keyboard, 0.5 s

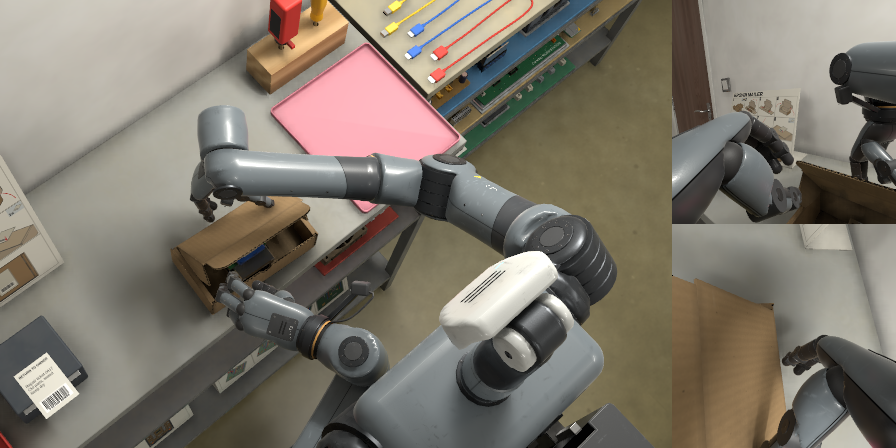R -5 1454 642, 58 81 -6, -81 58 9, 96, tips 17 -11 121, 29 106 123, 6 107 125, -13 40 66. L 12 1359 470, -37 69 62, 90 43 6, 26, tips 16 -25 123, 25 -68 125, 6 -68 125, -13 -40 67. Camera 1544, 10 92 39, 99 -11 0

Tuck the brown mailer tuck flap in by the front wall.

L> d20 r8 w24 k9 e12 j13
